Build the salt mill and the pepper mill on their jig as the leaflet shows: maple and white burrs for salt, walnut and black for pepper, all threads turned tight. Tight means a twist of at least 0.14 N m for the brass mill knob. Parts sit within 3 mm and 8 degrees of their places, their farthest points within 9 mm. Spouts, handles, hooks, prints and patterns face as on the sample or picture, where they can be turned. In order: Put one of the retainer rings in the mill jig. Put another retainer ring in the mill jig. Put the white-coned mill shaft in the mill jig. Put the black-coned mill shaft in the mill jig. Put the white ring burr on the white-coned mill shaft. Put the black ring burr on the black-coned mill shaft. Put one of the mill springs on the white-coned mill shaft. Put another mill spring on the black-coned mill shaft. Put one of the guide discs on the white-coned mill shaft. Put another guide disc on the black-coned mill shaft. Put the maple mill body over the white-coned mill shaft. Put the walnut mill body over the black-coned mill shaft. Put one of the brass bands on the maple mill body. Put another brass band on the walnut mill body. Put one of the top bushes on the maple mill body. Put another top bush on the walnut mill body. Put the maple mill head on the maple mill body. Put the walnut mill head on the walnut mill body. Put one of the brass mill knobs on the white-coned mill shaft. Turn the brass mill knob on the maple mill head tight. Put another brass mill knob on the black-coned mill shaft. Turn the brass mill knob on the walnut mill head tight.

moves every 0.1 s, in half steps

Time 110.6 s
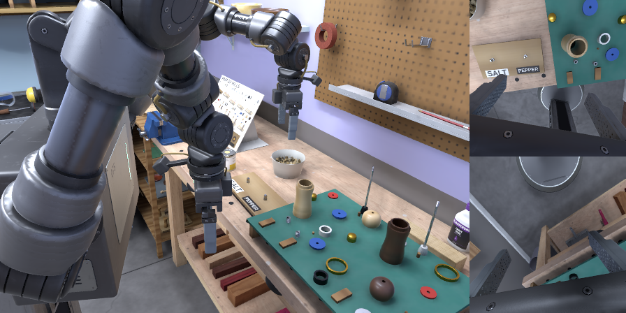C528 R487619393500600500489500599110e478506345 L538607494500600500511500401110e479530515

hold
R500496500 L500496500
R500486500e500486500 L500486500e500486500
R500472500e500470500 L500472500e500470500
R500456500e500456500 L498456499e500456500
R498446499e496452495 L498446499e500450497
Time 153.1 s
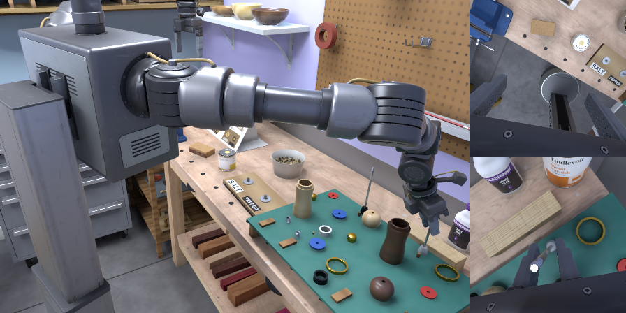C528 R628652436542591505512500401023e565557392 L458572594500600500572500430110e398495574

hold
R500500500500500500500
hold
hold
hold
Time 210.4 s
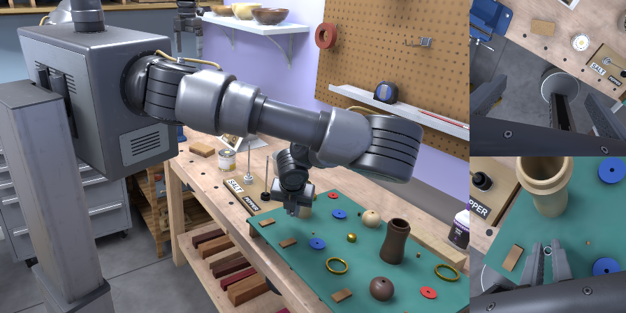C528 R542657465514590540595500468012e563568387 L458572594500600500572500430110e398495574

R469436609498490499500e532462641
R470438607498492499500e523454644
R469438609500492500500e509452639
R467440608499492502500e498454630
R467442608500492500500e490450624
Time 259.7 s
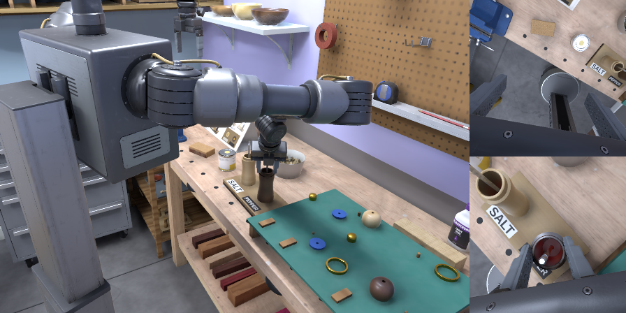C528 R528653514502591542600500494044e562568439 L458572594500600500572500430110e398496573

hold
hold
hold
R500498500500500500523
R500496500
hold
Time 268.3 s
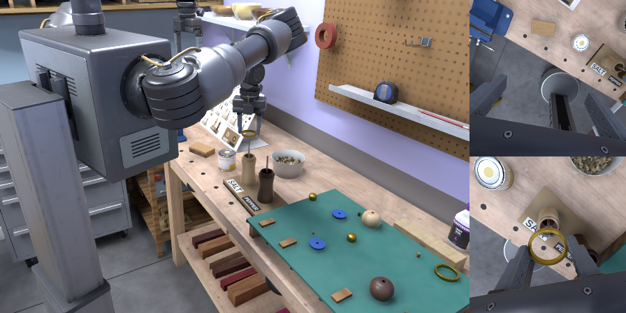C528 R513631542501600503599500484053e530537484 L457572595500600500572500430110e398496573

R502532501502494501500
R501516498500496500500
hold
hold
hold
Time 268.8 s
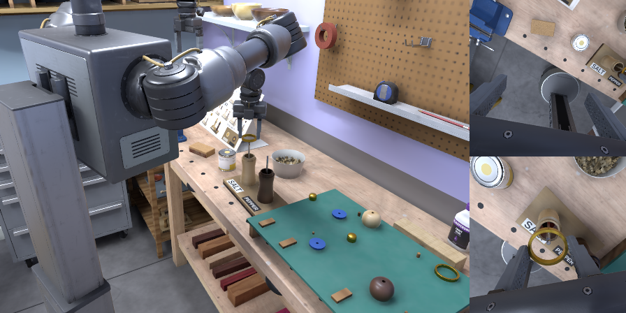C528 R513634542501600503599500486053e530540485 L458572594500600500572500430110e398496573

hold
R500514497
R501532496
R501558496
R501570498
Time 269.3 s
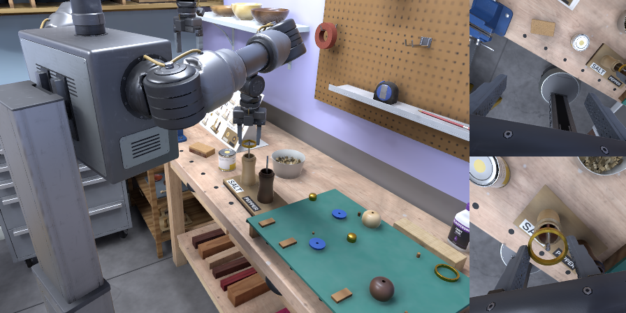C528 R514642541501600503599500486053e530544486 L458572594500600500572500430110e398496573

R500566500
R499550502
R500538500
R501530498
R501526498
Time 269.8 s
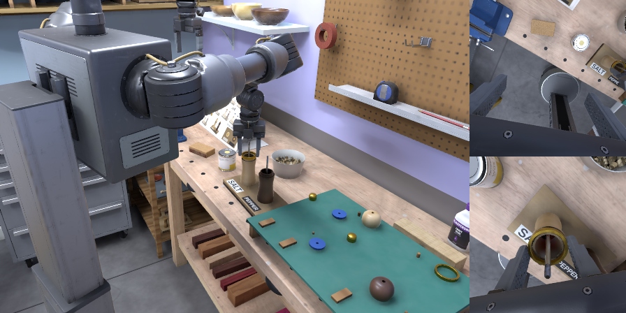C528 R514652541501600504599500486053e529552488 L457572594500600500572500430110e398496573

R498524499
R498520499
hold
R500508500
R500502500
hold
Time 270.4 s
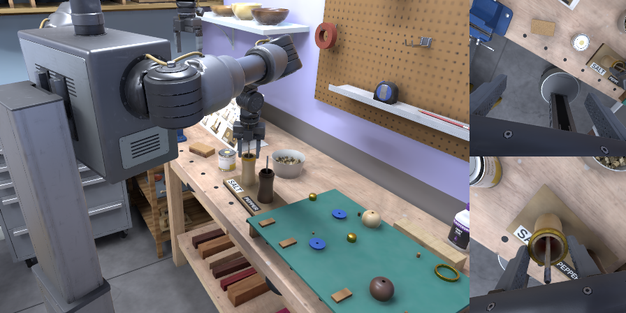C528 R514653541501600504599500486053e529554488 L457572594500600500572500430110e398496574

hold
hold
hold
R498502499500500500510
R498502499500500500507
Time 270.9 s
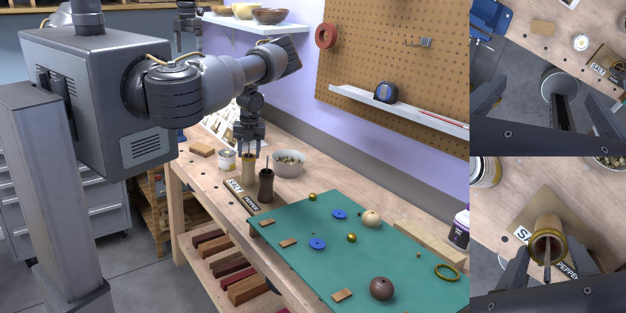C528 R514653541501600504599500486053e529554488 L457572594500600500572500430110e398496573

hold
hold
hold
hold
hold
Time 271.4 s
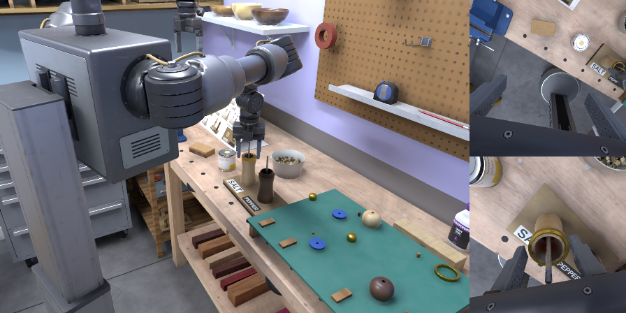C528 R513654541501600504599500486060e529554488 L457572594500600500572500430110e398496573

R502488501
R502480501
R502482501
hold
hold
hold
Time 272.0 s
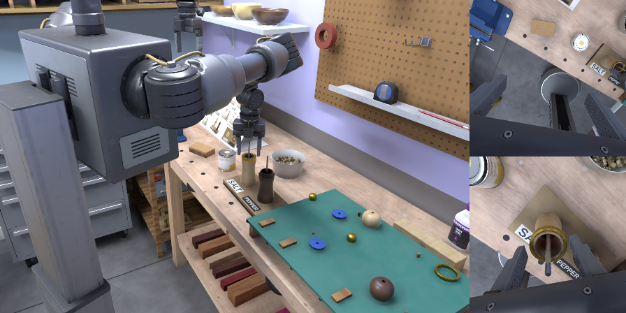C528 R514651541501600504599500486060e529552487 L457572594500600500572500430110e398496573

R500500500500500500487
hold
hold
hold
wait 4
R500502500
